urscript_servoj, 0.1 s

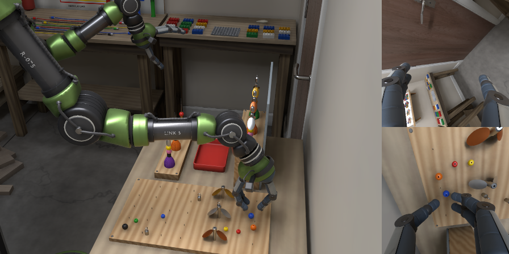R joints 22 20 70 -14 -52 -158, 608 -451 45, 0 0 -100, -78 62 0, 21, tips 0 -20 146, 12 19 147, -12 18 147. L joints 0 9 109 0 -102 0, 642 220 226, 83 0 -56, -56 0 -83, 126, tips 0 75 145, 12 -74 147, -12 -74 147. Torso joints 778. Base. Camera 126 -1176 826, 33 78 -53, 92 -40 -1
servoj([0.3753, 0.3485, 1.2188, -0.2425, -0.9038, -2.7602]) # right
rq_move(212) # right
set_thumb([0.000, -0.020, 0.146]) # right
set_index([0.012, 0.019, 0.147]) # right
set_middle([-0.012, 0.018, 0.147]) # right
servoj([0.0012, 0.1517, 1.9104, 0.0013, -1.7849, -0.0025]) # left
rq_move(0) # left
set_thumb([0.000, 0.075, 0.145]) # left
set_index([0.012, -0.074, 0.147]) # left
set_middle([-0.012, -0.074, 0.147]) # left
set_torso([0.778])
set_base([0.000, 0.000, 0.0000])

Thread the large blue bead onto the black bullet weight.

servoj([0.3753, 0.3540, 1.1811, -0.2489, -0.8731, -2.7504]) # right
rq_move(211) # right
set_index([0.012, 0.019, 0.146]) # right
set_base([0.000, 0.000, 0.0003])
